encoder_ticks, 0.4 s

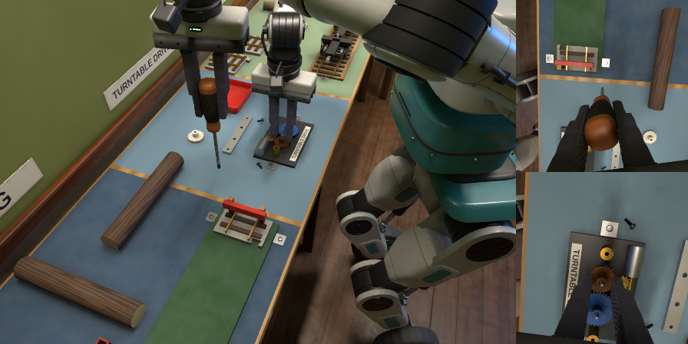R joints 92 23 -99 109 90 -82 19, 385 -49 845, 0 0 -100, 92 -39 0, 24. L joints 124 19 -113 72 124 -91 126, 521 119 1055, 0 0 -100, 98 -18 0, 29. Torso joints 311. Base. Camera 450 640 1455, -1 -68 -73, -100 3 -2
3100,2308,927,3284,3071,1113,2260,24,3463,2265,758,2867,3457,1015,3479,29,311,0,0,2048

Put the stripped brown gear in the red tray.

3088,2307,919,3283,3055,1123,2262,24,3463,2265,758,2867,3457,1015,3479,0,311,0,0,2048
